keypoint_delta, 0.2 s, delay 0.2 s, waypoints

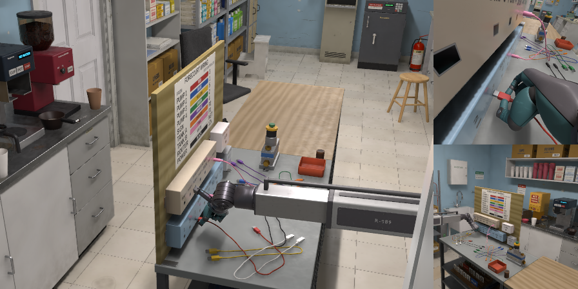R -29 971 1552, -46 88 7, 29 8 95, 0, tips 19 35 104, 19 59 104, 7 32 70, -8 28 63, -17 31 56. Base. Camera 1028, 1 40 92, 100 -2 0

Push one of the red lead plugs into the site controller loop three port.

R495500497502501510502499510t500508494i502491495m500500500r500500500l500500501 B500500501
